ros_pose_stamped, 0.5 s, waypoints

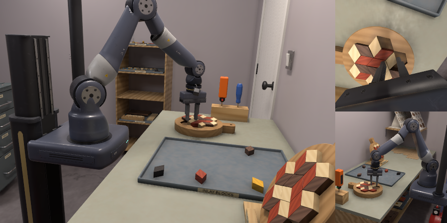R 415 284 65, 0 1 -100, -86 -52 0, 32. Base. Camera 513 -855 404, -17 95 -27, 98 19 4
pose: {position: {x: 0.4153, y: 0.2842, z: 0.0654}, orientation: {x: -0.871, y: 0.491, z: 0.003, w: 0.003}}
gripper: {position: 0.0316}
base: {forward: 0.0000, left: 0.0000, turn_left: 0.000}

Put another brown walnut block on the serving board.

pose: {position: {x: 0.5607, y: 0.1626, z: 0.0823}, orientation: {x: -0.838, y: 0.545, z: 0.001, w: 0.003}}
gripper: {position: 0.0436}
base: {forward: 0.0002, left: -0.0001, turn_left: 0.000}
